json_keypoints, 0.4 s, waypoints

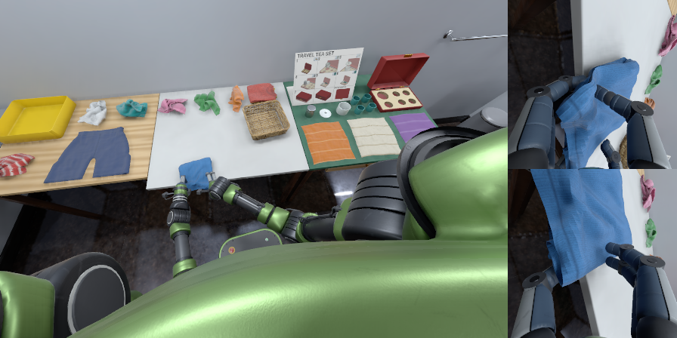R 494 117 801, 79 23 -57, 61 -20 77, 36, tips 0 -27 145, 12 27 146, -12 27 146. L 512 241 798, 71 -1 -70, 69 -17 70, 6, tips 0 7 137, 12 -15 143, -12 -16 143. Base. Camera 91 -16 1658, 42 -12 -90, -27 -96 0
{"right": {"points": [398.7, 88.5, 868.9, 476.4, 122.5, 779.3, 510.8, 110.9, 822.6], "thumb": [0.0, -26.6, 144.9], "index": [11.5, 27.1, 146.1], "middle": [-11.5, 26.8, 146.2]}, "left": {"points": [426.6, 242.0, 882.7, 520.8, 238.8, 807.3, 503.0, 243.1, 789.3], "thumb": [0.0, 6.8, 137.3], "index": [11.5, -15.4, 143.0], "middle": [-11.5, -16.4, 143.1]}, "base": [0.0, 0.0, 0.000]}

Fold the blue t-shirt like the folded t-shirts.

{"right": {"points": [396.4, 89.5, 873.5, 475.0, 123.1, 785.1, 507.6, 112.2, 826.1], "thumb": [0.0, -26.4, 145.8], "index": [11.5, 24.9, 146.3], "middle": [-11.5, 25.0, 146.4]}, "left": {"points": [425.1, 242.5, 888.3, 521.1, 238.9, 814.9, 500.6, 243.9, 793.9], "thumb": [0.0, 13.8, 143.3], "index": [11.5, -14.5, 145.1], "middle": [-11.5, -15.1, 145.0]}, "base": [-0.2, -0.1, 0.000]}
